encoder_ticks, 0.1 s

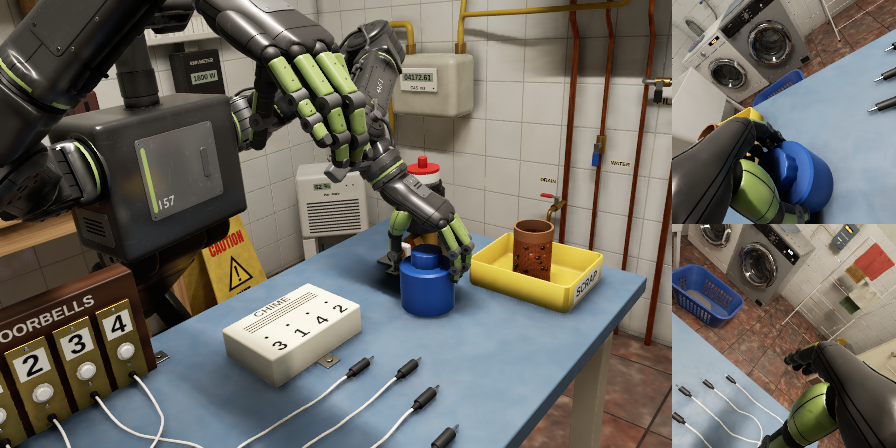R joints 110 30 -63 70 -110 101 -146, 578 -203 321, 0 0 -100, 100 0 0, 96, tips 15 -12 123, 21 106 124, 4 106 125, -13 107 122, -28 104 102. L joints 117 21 -117 99 74 -66 90, 546 67 65, 0 0 -100, -99 -14 0, 73, tips 15 -5 125, 21 -93 125, 4 -93 125, -13 -87 122, -27 -88 109. Torso joints 284. Base. Camera 888 -551 430, -59 72 -38, 80 60 -9
3302,2392,1329,2843,794,3202,388,96,15,-12,123,21,106,124,4,106,125,-13,107,122,-28,104,102,3377,2293,712,3173,2889,1296,3078,73,15,-5,125,21,-93,125,4,-93,125,-13,-87,122,-27,-88,109,284,0,0,2048

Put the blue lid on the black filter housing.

3302,2392,1330,2844,794,3203,389,96,15,-12,123,21,106,124,4,106,125,-13,107,122,-28,104,102,3399,2286,728,3159,2923,1256,3086,58,16,-27,123,20,-79,126,5,-85,125,-13,-84,122,-27,-88,110,284,0,0,2048
